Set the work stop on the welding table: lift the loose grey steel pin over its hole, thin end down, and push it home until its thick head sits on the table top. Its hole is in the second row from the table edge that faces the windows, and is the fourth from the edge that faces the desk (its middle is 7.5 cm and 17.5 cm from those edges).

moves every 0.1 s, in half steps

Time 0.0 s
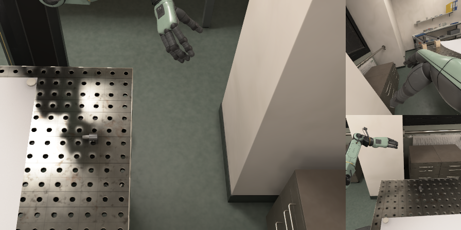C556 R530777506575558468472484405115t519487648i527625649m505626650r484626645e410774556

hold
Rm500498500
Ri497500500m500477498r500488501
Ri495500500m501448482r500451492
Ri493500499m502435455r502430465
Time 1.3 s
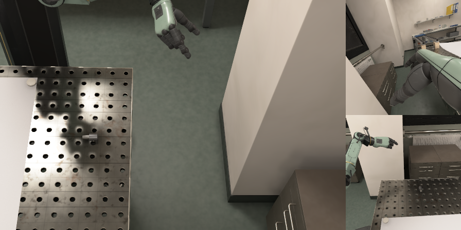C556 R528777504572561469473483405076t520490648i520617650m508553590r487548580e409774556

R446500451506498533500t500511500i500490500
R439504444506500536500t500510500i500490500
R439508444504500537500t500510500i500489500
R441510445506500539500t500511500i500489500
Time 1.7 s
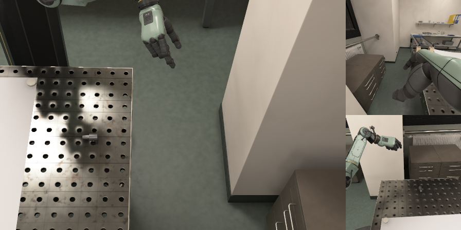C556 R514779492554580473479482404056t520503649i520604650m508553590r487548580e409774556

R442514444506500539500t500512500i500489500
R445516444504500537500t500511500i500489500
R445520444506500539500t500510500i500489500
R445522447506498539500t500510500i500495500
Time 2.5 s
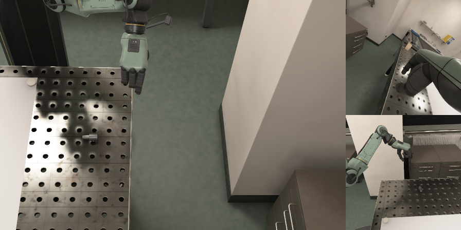C556 R486791467497598483493482402016t520530647i521577648m508552588r487548578e417773549

R449538449504500537500t500502500i499500500m500500501r500500501
R450542450504498537500t499496502i498510502
R450546453504498537500
R452548456504500537500
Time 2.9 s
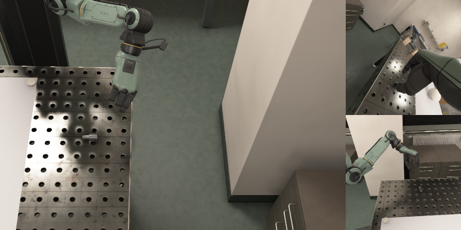C556 R473800457470594487499486401023t519527649i520585650m508552589r487548580e420772545

R453552458503498539500i500501500
R454558462503498539500
R455562467504498537500
R460560473504498537500
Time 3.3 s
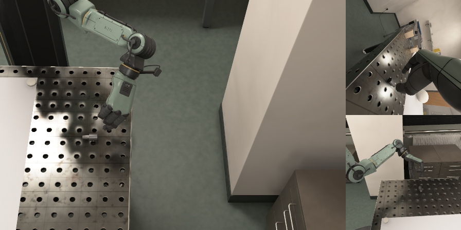C556 R462812449443582490504491400023t519527649i520585650m508552589r487548580e424771541

R471554480504498537500
R481544489504498533500
R489528496502498524500
R494514499501498514500
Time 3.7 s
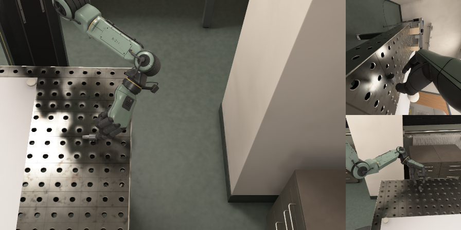C556 R457820446426567492506495400023t519527649i520585650m508552589r487548580e429769537

hold
hold
R494514499t500502499i500498500
R489528496
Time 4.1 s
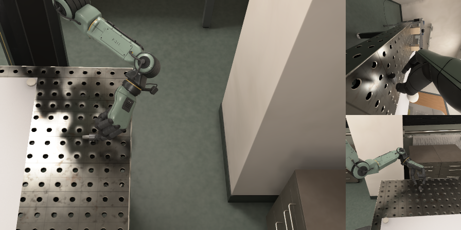C556 R456822446426567492507495400022t519528649i520585650m508552589r487548580e429769536

R484540493t500501500
R481544492499502498500
R483536495
R490522498
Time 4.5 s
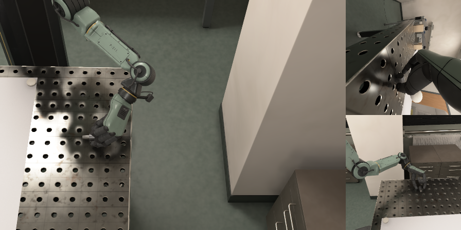C556 R452830445426567492505495400021t519528649i520584650m508552589r487548580e428769536

R496510498500500500500
R498502501
hold
hold
Rt500503500i500498500
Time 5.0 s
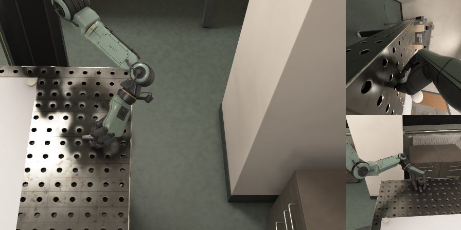C556 R452831445426567492505495400021t519528649i520584650m508552589r487548580e428769535

Rt500506500i500495500
hold
Rt500506500i500495500
Rt500505500i501495500
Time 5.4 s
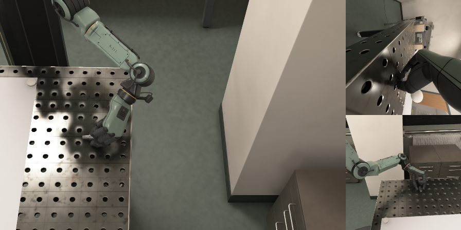C556 R452831445426567492505495400013t519534649i520579650m508552589r487548580e428769535

Rt500500499i501495500
Ri500497500
Rt501509498i501493498m500500499r500500499
Rt502520495i502485495m500500497r500500497
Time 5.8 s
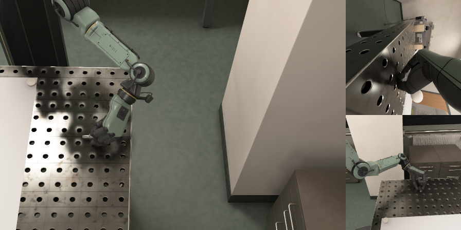C556 R452831445426567492505495400009t519535648i521575650m508552589r487548579e428769535

Rt502525493i503479492m500500496r500500496
Rm500500496
Rm500500496r500500496
Rt503523493m500500496
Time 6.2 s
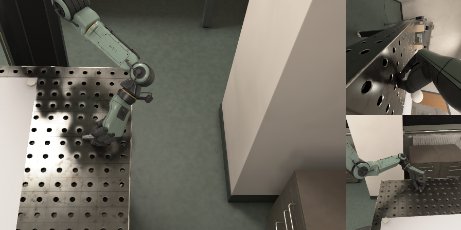C556 R452831445426567492505495400008t519537648i521574650m508553584r487548575e428769535

Ri504479493m500500496r500500497
Rm500500496r500501497
R500498500
R500492500500502497500m500500497r500501497
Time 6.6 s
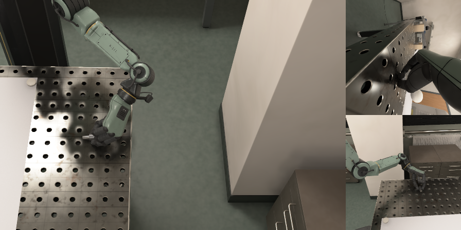C556 R452831445426567493505495400007t519538649i522575650m508553579r487549571e428769535

R500482503497504493500m500500497r500501497
R501472507492508483500
R500466513488514476500i502478492m500501498r499501498
R501464517485516471500
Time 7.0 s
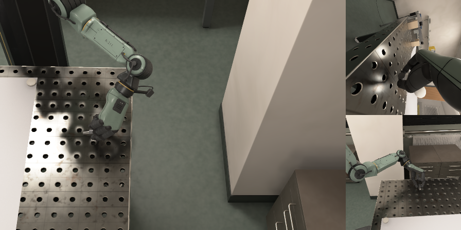C556 R452825447436577493496488401008t519538649i521575650m508553576r486550568e425770539

R502466519485518471500t503526491i503475490r500502499
R502470522485518471500
R503472523486518470500
R501476527486516470500
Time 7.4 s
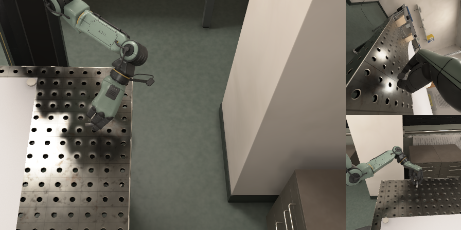C556 R454819452455589491479479404008t519538649i521575650m508554576r487552567e419772544

R503478529485516471500
R504482530485518471500
R505484532486518470500
R504486533486518470500
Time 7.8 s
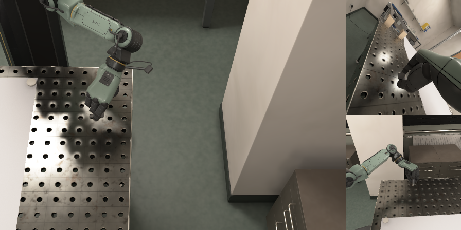C556 R456815459475596484461475411008t519538649i521575650m508554576r487552567e412774550

R505488535486518470500
R505492535485518471500
R505496535485516471500
R505498535486516470500
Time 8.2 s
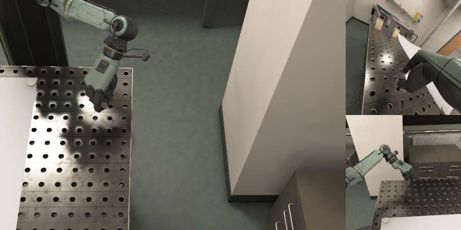C556 R458814466495597475445476420008t519538649i521575650m508554576r487552567e405774556

R506500536486516470500
R504504537486518470500
R505508535486518470500
R505512535485516468500
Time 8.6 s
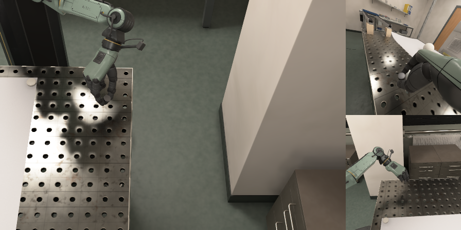C556 R460815473513592463430482431008t519538649i521575650m508554576r487552567e398774561

R505516532485516468500
R503522529486518470500
R503526526486518470500
R502528519486516470500
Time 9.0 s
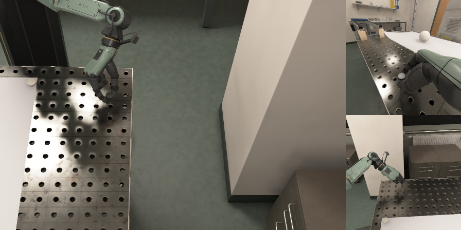C556 R461820479528582450418493443008t519538648i521575650m508554576r487552567e391773563

R499526511487514472500
R498518507491510479500
R500510503496506488500
hold
